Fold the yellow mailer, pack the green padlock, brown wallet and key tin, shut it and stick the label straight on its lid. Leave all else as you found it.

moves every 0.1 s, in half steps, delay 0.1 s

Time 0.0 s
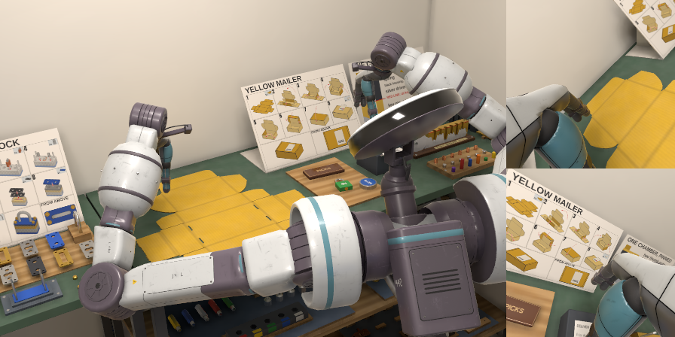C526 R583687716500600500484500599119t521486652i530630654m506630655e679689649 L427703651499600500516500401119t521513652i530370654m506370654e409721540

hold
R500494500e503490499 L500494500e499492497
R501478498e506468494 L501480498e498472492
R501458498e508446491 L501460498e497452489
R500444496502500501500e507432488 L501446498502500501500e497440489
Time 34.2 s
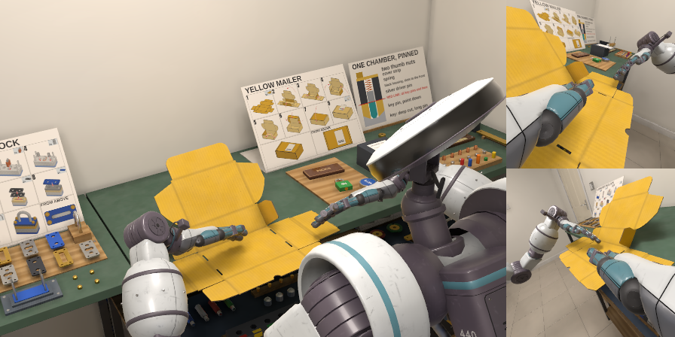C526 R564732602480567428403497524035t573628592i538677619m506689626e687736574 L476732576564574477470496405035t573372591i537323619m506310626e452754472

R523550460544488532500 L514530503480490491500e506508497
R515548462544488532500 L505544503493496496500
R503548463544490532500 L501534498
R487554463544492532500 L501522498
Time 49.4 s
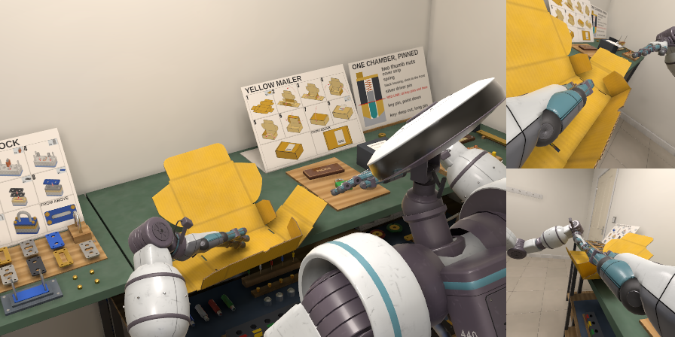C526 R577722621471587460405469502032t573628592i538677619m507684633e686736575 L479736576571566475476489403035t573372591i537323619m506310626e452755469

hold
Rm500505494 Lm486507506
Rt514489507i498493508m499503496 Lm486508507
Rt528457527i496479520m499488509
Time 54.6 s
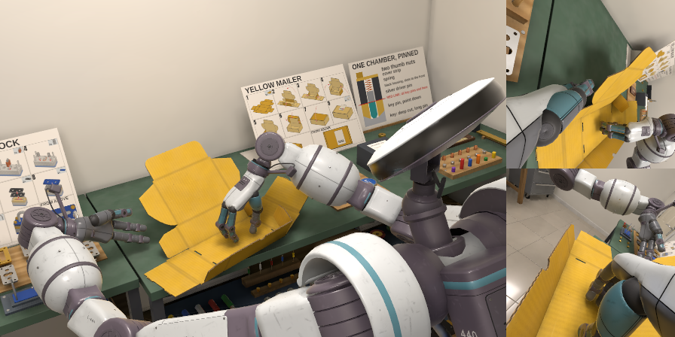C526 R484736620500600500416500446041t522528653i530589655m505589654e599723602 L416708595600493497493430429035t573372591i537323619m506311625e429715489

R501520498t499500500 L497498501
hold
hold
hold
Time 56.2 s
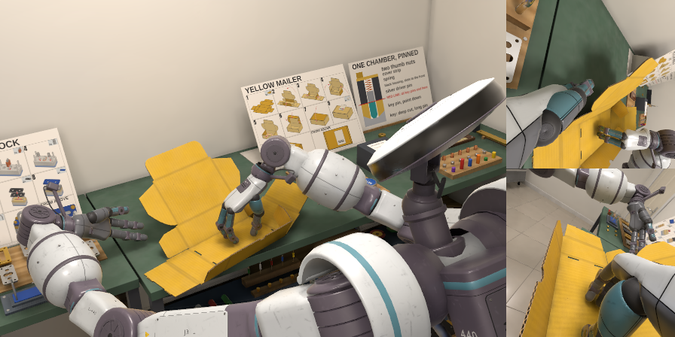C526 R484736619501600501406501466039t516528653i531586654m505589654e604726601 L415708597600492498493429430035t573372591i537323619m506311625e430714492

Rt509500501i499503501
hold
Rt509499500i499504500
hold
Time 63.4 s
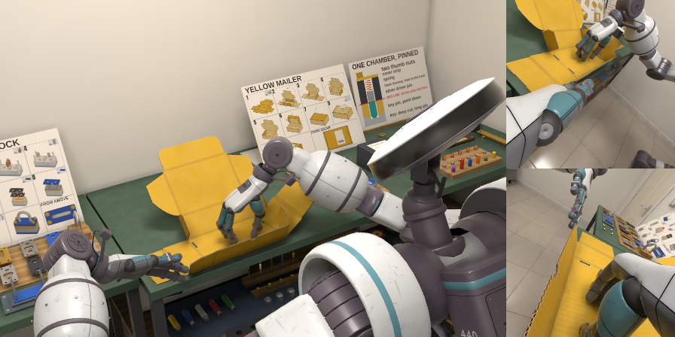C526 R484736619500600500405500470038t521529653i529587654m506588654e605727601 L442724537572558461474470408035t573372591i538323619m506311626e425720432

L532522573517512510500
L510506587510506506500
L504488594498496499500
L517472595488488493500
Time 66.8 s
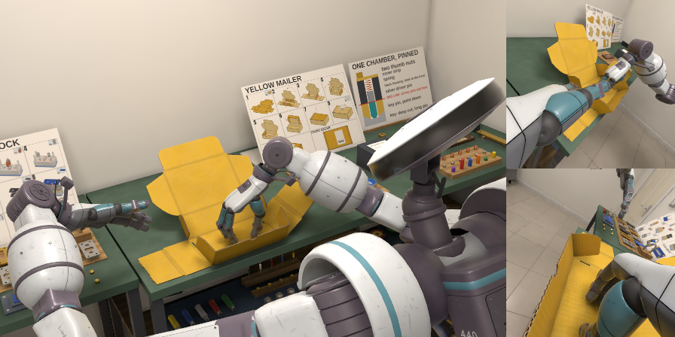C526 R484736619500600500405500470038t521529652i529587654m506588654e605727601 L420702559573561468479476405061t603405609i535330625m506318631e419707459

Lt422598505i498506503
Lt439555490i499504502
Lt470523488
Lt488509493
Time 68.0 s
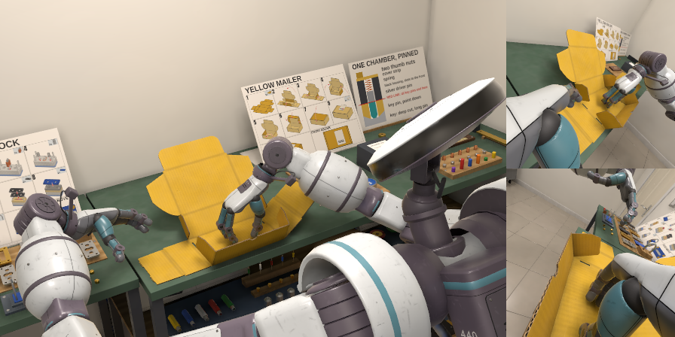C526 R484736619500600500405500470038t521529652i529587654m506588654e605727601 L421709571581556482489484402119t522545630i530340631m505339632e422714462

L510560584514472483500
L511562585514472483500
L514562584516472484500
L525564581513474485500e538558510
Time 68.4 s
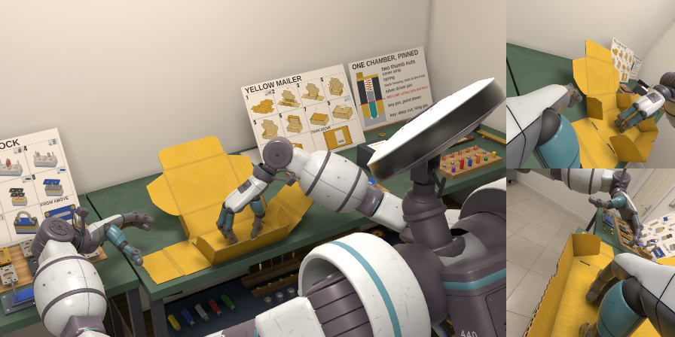C526 R484736619500600500405500470038t521529652i529587654m506588654e605727601 L423720589588547503506494400119t522545630i530340631m505339632e428725466

L538562575511478488500
L556556567
L565546556
L564524546
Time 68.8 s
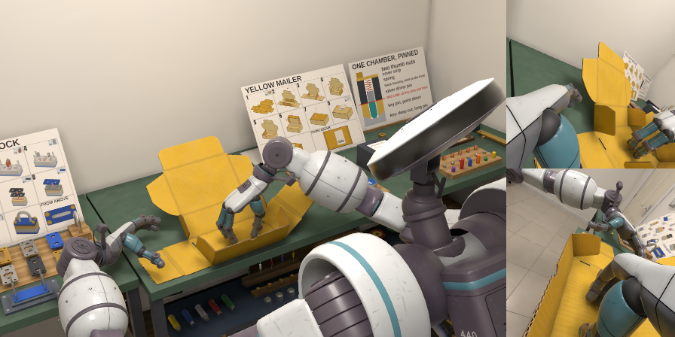C526 R484736619500600500405500470038t521529652i529587654m506588654e605727601 L430731604590539518519500402119t522545630i530340631m505339632e435736470

L555510536
L552502534
L552496518496498500500
L555482488488494498500e487494463
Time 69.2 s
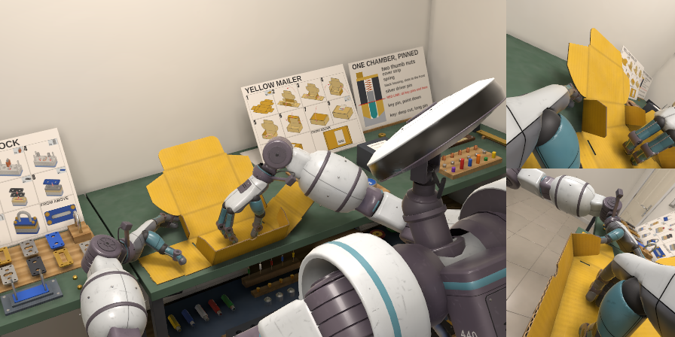C526 R484736619500600500405500470038t521529652i529587654m506588654e605727601 L442734612590539518520500402119t522545630i530340631m505339632e439740474

L552468461478490499500
L545458450473488498500
L535464463477486500500
L527482485486480504500
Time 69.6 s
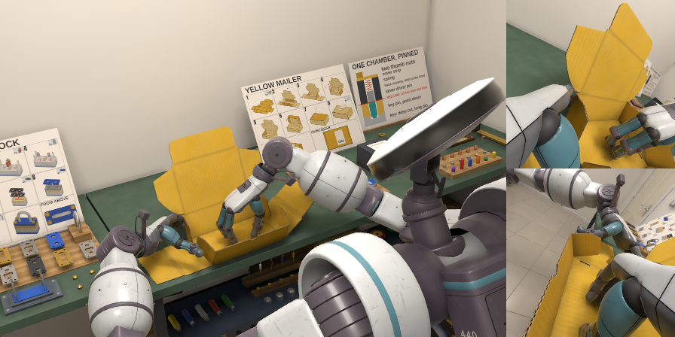C526 R484736619500600500405500470038t521529653i529587654m506588654e605727601 L453729606590540519526487404119t522545630i529340630m505339632e434736464

L521494503494476506500
L521498507499474506500i503501501
L521498507500474507500
L523498508502474508500
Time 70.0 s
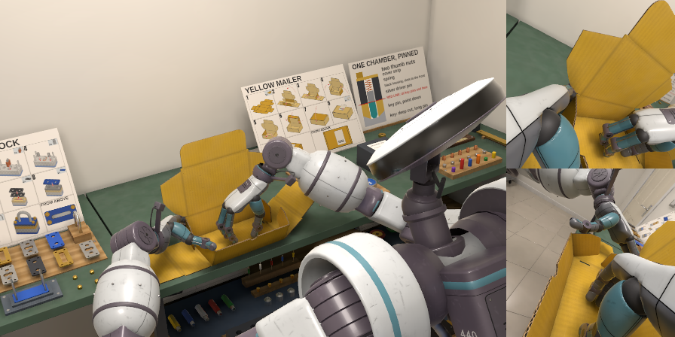C526 R484736619500600500405500470038t521529653i529587654m506588654e605727601 L458727605585544530541481411119t522545630i528339630m505339632e431733456

L520500509505478507500i503502501
L512504507511488509500
L504508505513496510500t500499500i504503502m500501500
L500506504
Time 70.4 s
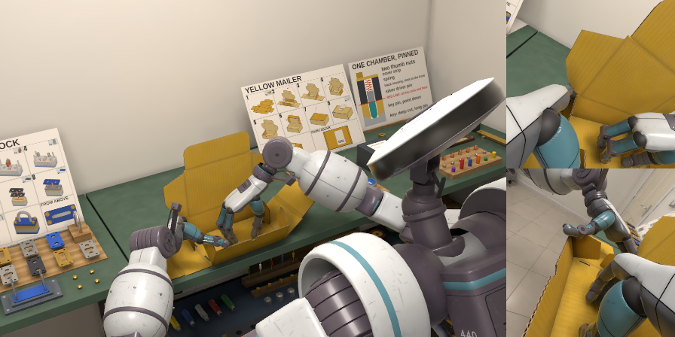C526 R484736619500600500405500470038t521528653i529587654m506588654e605727601 L461727607578546543555484418119t523545630i529340630m505339632e432734452

Rt501501500 L496504507501502505500i502500501
L492502509501502503500t497495503i501502502m500502501
L492500509501502503500t497496503
Rt501501500i501500500 L491498508
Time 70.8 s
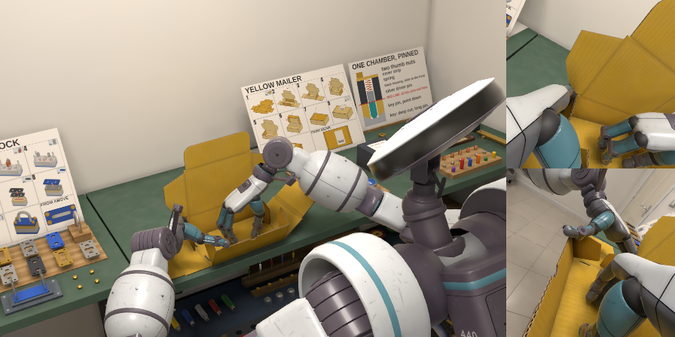C526 R484736619500600500405500470038t521529652i529587654m506588654e605727601 L460727607577546543555484418119t524544630i528341631m505340632e432734452

Rt501502500i500499500m500499500 L491496508502502504500t497497502i502502501m500502501
L490496506501500503500t498497502i502502501
Rt501503500 L490494506t498497502i502502501m500501501
L490494506501500503500t499497502i502502502m500501501
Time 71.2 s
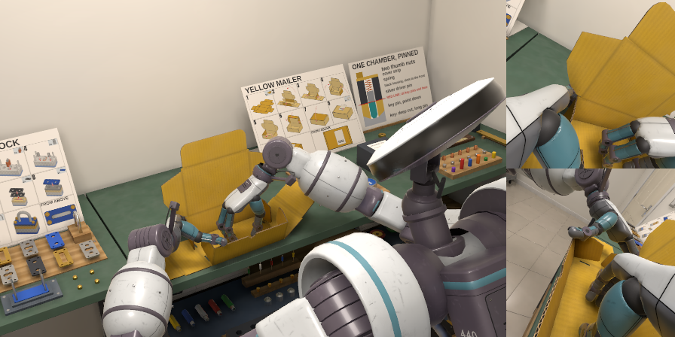C526 R484736619500600500405500470038t521529652i530587654m506587654e605727601 L459727608578546543555483418119t522541633i527344632m506343633e431733453

Rt501502500 L493496505t499496503m500502502
L495498504t500496503i502502502
Rt501501500 Lt500495503i502503502m500502502
Ri501500500m500501500 Lt500495503i502503503m500503502
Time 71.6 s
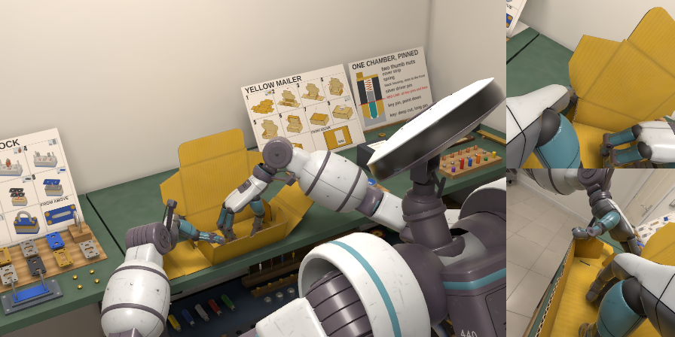C526 R484736619500600500405500470038t521529652i529587654m506587654e605727601 L458726609578546543555482419119t522538635i527346634m506345635e431733454

L497498501t500495503i502503503
Lt499495503i502504503m500503502
Lt499495503i502504503
Rt500503500i500498500m500499500 Lm500502502
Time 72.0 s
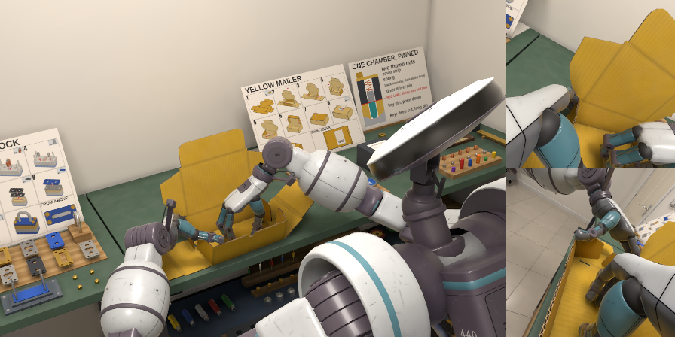C526 R484736619500600500405500470038t521529652i530587654m506588654e605727601 L457726609578546543555482419119t522532638i527350637m506348637e431733454

Rt500504500 Lt500497502i503503502
Lt500497502i503503502m500502501
Lt500496502i503504502m500502501
Rt500502500i500499500 Lt500496502i502504502m500502501
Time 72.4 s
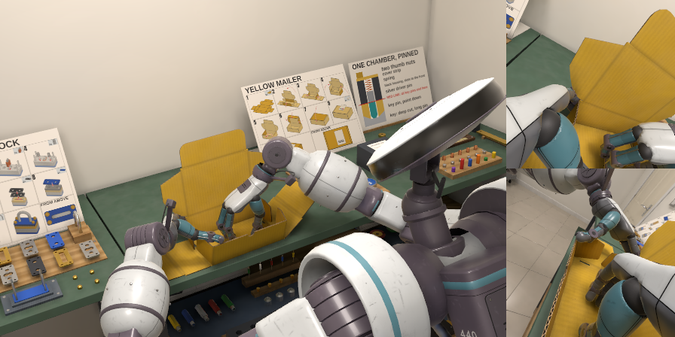C526 R484736619500600500405500470038t521529653i530587654m506587654e605727601 L457726609578546543556482419119t522529641i527352639m506349639e431733454

Lt499496502i502504502m500502501
Rt500501500i500500501m500501500 Lt499496503i502504503m500502501
L503500502t499496502i502505503m500503501
Ri500501500 Lt499492504i502508506m500506504
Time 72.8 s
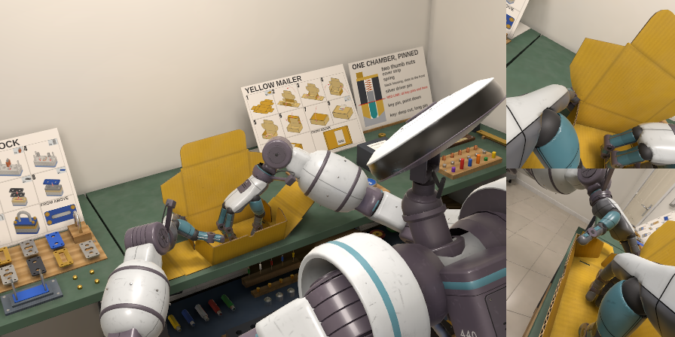C526 R484736619500600500405500470038t521529653i530587654m506587654e605727601 L457726609578546543556482419119t523523645i527354640m506351639e431733454

Rt500501500 Lt500492504i502509506m500507505
Lt500497502i503505504m500504504
Lt500503498i503502502
Ri500501500 Lt499507497i503500501
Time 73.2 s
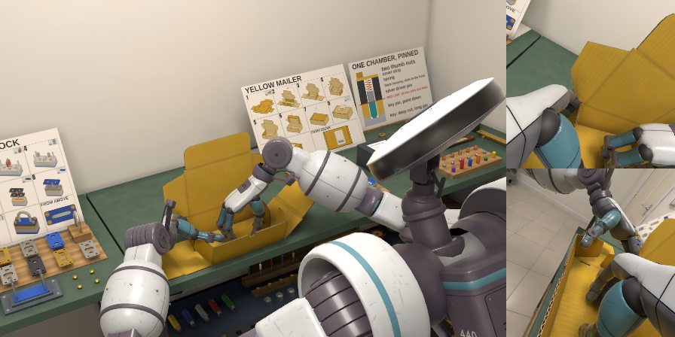C526 R484736619500600500405500470039t521528653i530586654m506588654e605727601 L456726609577546544556483419119t522516648i527358644m506354643e431733454

Rt500502500i500500501m500499500 Lt499508496i503499500m500501501
Rt501503500 L505502503t499513494i504494497m500497499
Ri500499500 Li504493496m500497498
Li505494497m500497498
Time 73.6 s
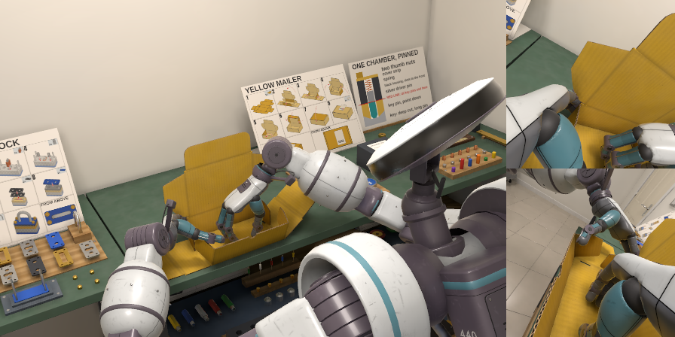C526 R484736619500600500405500470038t521528653i529586654m506587654e605727601 L457726609577546544556483419119t521526644i527354642m506352643e431733454

Rt500502500i500501500 Lt500503498
Rm500501500 Li505500500
Rt500501500 L502498504499502502500t500502499i504500500m500499499
L503492506492504498500i504500500
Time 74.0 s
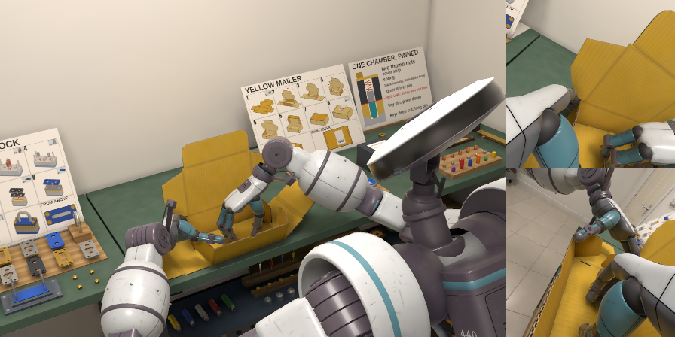C526 R484736619500600500405500470038t521528653i529586654m506587654e605727601 L457726609578546543556482419119t521533641i529348639m506349641e431733454

L504488509489506496500t500503498i504499499m500498498
Rt501501500 L508492507t500504495i504496496m500495495
L512500502t501506493i504492491m499493491
L515504497501502505500t501506494i504491490m499492490
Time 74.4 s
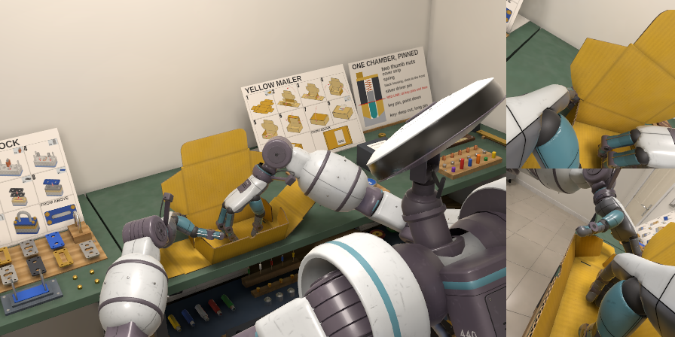C526 R484736619500600500405500470039t521528653i529586654m506588654e605727601 L457724609580545539554476419119t521537638i530346637m506346638e430731457

Rt500502500 L514504496503502506500t500505495i504493492m499493491
Rt501503500i501500500m500499500 L513504498506502506500i504495495m500498498
L513504498i503498498m501501502
Li503500500
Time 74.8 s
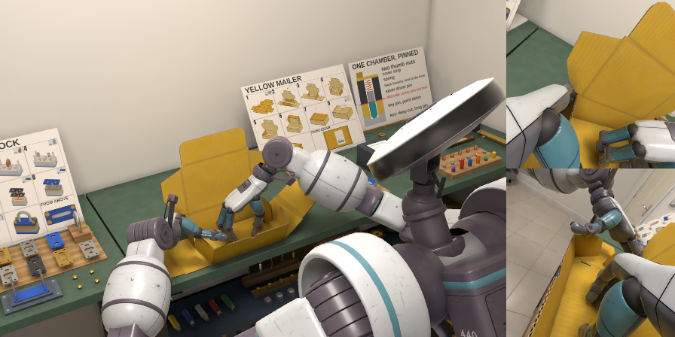C526 R484736619500600500405500470039t521528653i529586654m506588654e605727601 L460725609580546540554477419119t521544631i531337626m505338628e431732456

L504502500503502506500i503502503m500503503e496494495
L504506500508502509500i503503504m500503503
L506512497512502511500i503501502m500503503
L506514497513502510500i503503504m500503503
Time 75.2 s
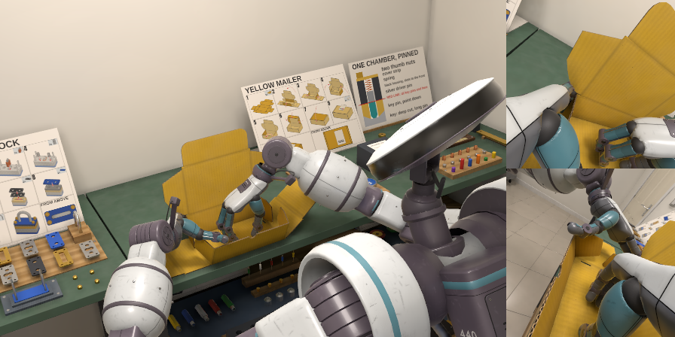C526 R484736619500600500405500470038t521528653i529586654m506587654e605727601 L460726608579546541554480419119t521544630i530337627m506339631e431732454

Rt500503500 L504510500511502509500i503504504
Rt501502500 L505508503i503505505
Ri500501500m500501500 Lt499499501
Lt498499501i503504504m500502501
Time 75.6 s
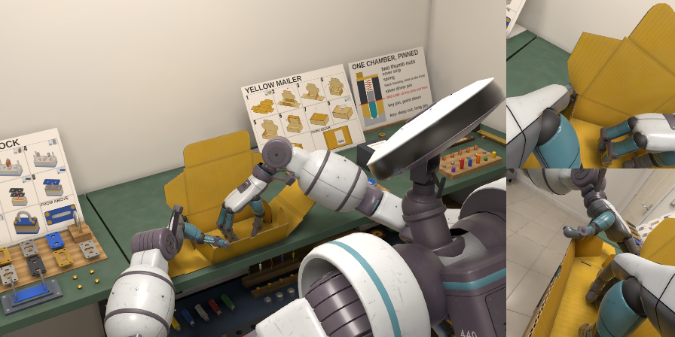C526 R484736619500600501405501470038t521528653i530586654m506587654e605727601 L460727608577546545556487418119t523545630i530339630m506340633e432734452

Lt497498501m500502500
Rt501503500
Rt501504500i500500501 Lt496498501
Rm500499500 Lt497498501i501503502m500501500
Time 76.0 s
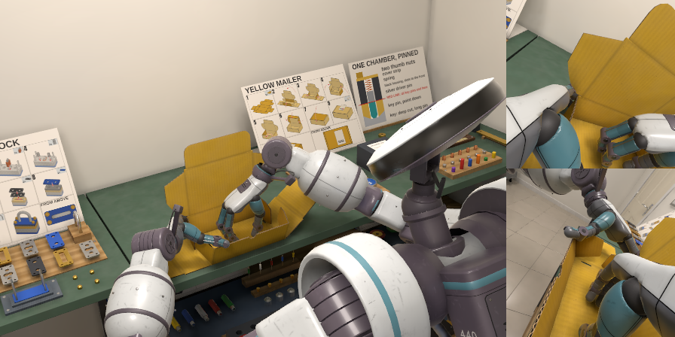C526 R484736619501600501405501470039t521528653i529586654m506587654e605727601 L460727608577546545556486418119t523544630i530340631m506341633e432734452

L504502505501504503500t497498501m500501501
Rt501503500 L503500506497504501500t498497502i501502501
Rm500501500 L500500507i502502502
Rt501502500i501501500 L499500506t500496503i502504503m500502501
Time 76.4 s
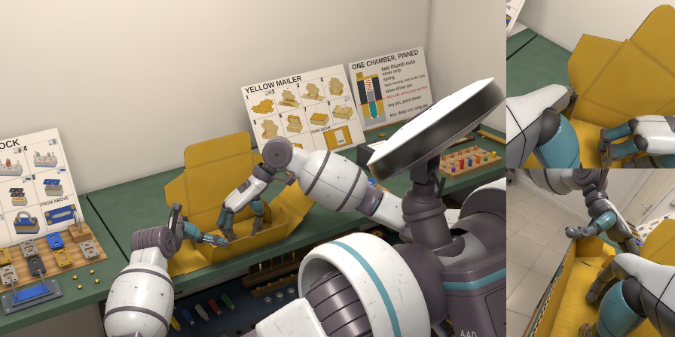C526 R484736619500600500405500470038t521528653i529585654m506587654e605727601 L460727608577546544555484418119t521542631i528341631m506341633e432734453

Ri501502500 L497500505500502504500t500494504i501506504m500503501
Rt501501500 L497498505t500495504
L497498505t500494504i502506504m500504502
L497500505
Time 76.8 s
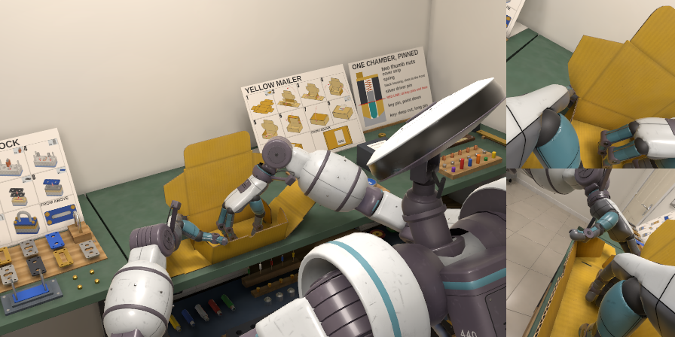C526 R484736619501600501405501470039t521528653i530586654m506588654e605727601 L459727609577546543556484418119t522537635i527346634m506343634e431733454

L495500504499502502500t500496502m500503502
Rt501502500i500501500 L494498506t499497502i503503503m500503502
L494498506501502503500t499497502i502503503
L495500504t499497502m500502502
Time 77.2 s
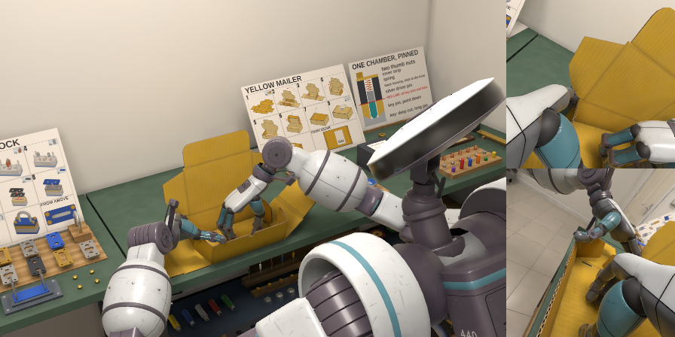C526 R484736619501600501405501470039t521528653i530586654m506588654e605727601 L458726610578546543555483418119t522533638i527349637m506347636e431733455

Rt501503500i500500501 Li502503502m500502502
Rt501504500i500499500m500499500 Lt500498502
Lt500498502i502503502
Rt501503500
Rt501502500i500501500 Lm500502501
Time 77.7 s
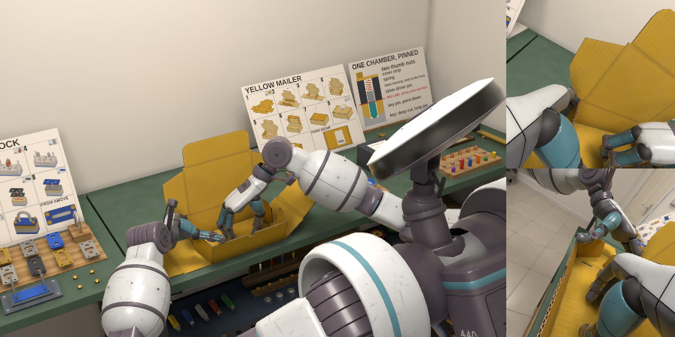C526 R484736619501600501405501470038t520528653i530586654m506587654e605727601 L458726610578546543555483418119t522530641i527351639m506348638e431733455

Rm500501500 Lt499499501
Rt501501500
hold
Li502502502m500501501
Rt501503500 Lt500499500
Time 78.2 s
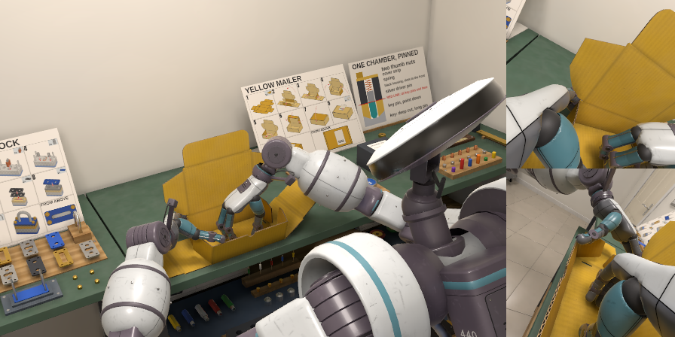C526 R484736619501600501405501470039t520528653i530586654m506588654e605727601 L457726610578546543555483418119t522529642i527352639m506349639e431733455

Rt501504500i500499500m500499500
L502498504497504501500
L501494505490506497500t499500501
Ri500500501 L502494504490508497500t499503499i503500500m500500499
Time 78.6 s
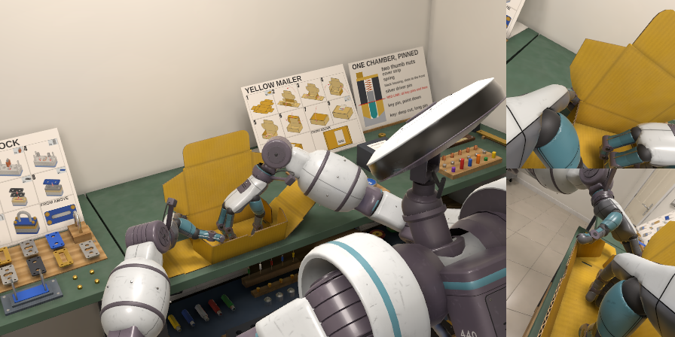C526 R484736619501600501405501470038t520528653i530586654m506587654e605727601 L457726610578546542555481418119t522529641i527352640m506349639e431732455

Rt501503500 L504498500497512498500t499509494i503495496m500495496
Rt501502500i500501500m500501500 L505504496502512501500t500513491i503490492m500493494
Ri500502500 L506504494503514502500t500513490i503491492m500493494
L504504493505512503500i503493494m500494495
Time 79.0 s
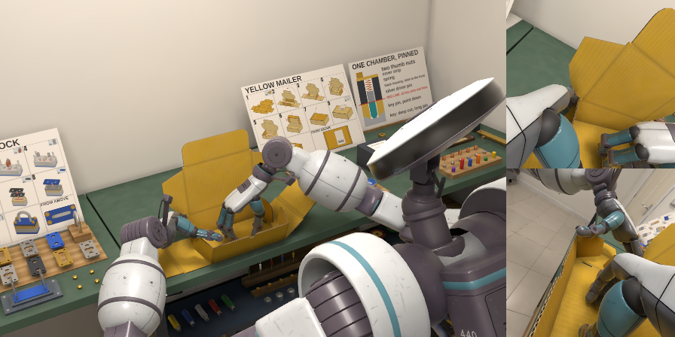C526 R484736619501600500405501470038t520528653i529585654m506587654e605727601 L458725609582545536549478416119t521539635i528344634m506343634e430731458

Rt501501500 L503504495506512501500t500504496i503495496m500497498
L497508494508516502500i504497498
L489512491513522505500m500501500
Rt501502500 L488516493516518509500i504501501m500502501
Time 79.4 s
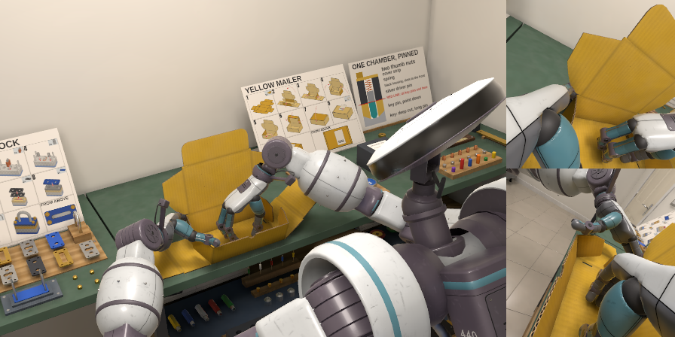C526 R484736619501600501405501470039t520528653i529586654m506588654e605727601 L458726607585544530542481411119t521545630i528338628m506338631e431733458

Rt501503500i500501500 L495518497517510510500
Rm500499500 L500518500518502513500i503502502
L502520501518500513500t500499501i503503503
Rt502504500i501500500 L504516505513496510500t500498501i500503503
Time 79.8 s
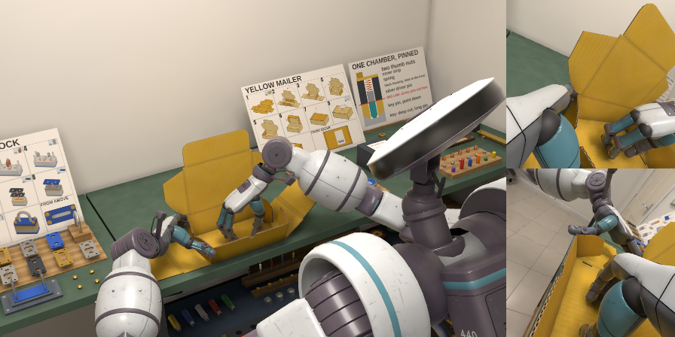C526 R484736619501600501405501470038t520528653i529586654m506587654e605727601 L457729606583546531537495407119t521545630i530338629m506340632e433736456

L508508507507490504500t500496503i500504503m500501501
Rt502503500 L511502509502486501500t500500499i499502501m499500500
L512502507502486501500t501500500i500502502m500500501
Ri500501501m500501500 L512504507502490501500t501500500i501501501e497496489
